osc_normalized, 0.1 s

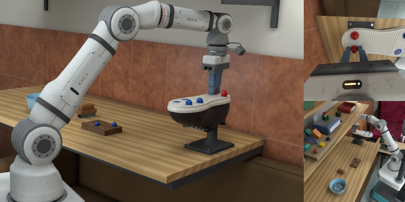R 675 7 188, -1 0 -100, -92 -40 0, 26. Base. Camera -330 -1206 478, 52 83 -21, 85 -52 4

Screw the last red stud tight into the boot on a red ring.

[0.001, 0.002, 0.004, -0.004, 0.005, 0.124, 1.00, 0.000, 0.000, 0.000]
